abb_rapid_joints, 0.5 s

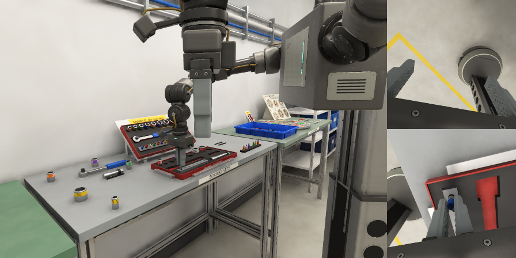R joints 83 10 -110 80 -68 -3 108, 537 -100 940, 0 0 -100, 79 -61 0, 11. L joints 143 63 -138 117 -82 20 136, 411 470 1202, 0 0 -100, 0 -100 0, 110. Torso joints 881. Base. Camera 396 821 1255, 9 -98 -18, -100 -9 -2
T_ROB_R: MoveAbsJ [83.4,9.9,-109.8,79.8,-68.3,-2.6,108.0], vmax, fine, tool0;
T_ROB_R: g_MoveTo 10.7;
T_ROB_L: MoveAbsJ [142.7,63.0,-137.5,116.9,-81.8,19.7,135.9], vmax, fine, tool0;
T_ROB_L: g_MoveTo 110.0;
Set_torso [881.2];
Set_base [0.0,0.0,0.0];

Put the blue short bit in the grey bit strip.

T_ROB_R: MoveAbsJ [81.8,9.5,-110.4,78.1,-67.1,-3.4,106.8], vmax, fine, tool0;
T_ROB_R: g_MoveTo 25.7;
Set_base [0.1,0.0,0.0];
